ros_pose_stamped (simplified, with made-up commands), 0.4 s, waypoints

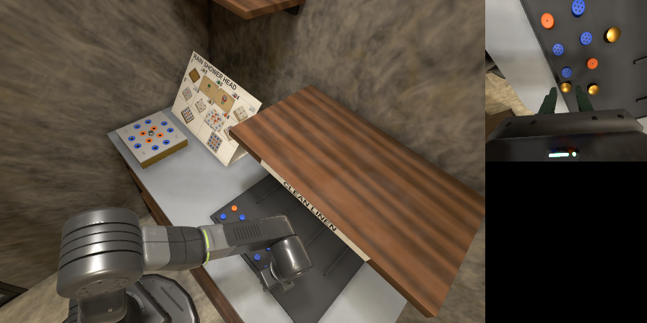R 430 -314 46, 0 0 -100, 90 -43 0, 36. Base. Camera 216 -278 803, 52 32 -79, 63 -77 10
pose: {position: {x: 0.4300, y: -0.3136, z: 0.0463}, orientation: {x: 0.845, y: 0.534, z: 0.001, w: 0.001}}
gripper: {position: 0.0360}
base: {forward: 0.0000, left: 0.0000, turn_left: 0.000}

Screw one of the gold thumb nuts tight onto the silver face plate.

pose: {position: {x: 0.4292, y: -0.3136, z: 0.0238}, orientation: {x: 0.845, y: 0.534, z: 0.001, w: 0.001}}
base: {forward: 0.0001, left: 0.0002, turn_left: 0.000}
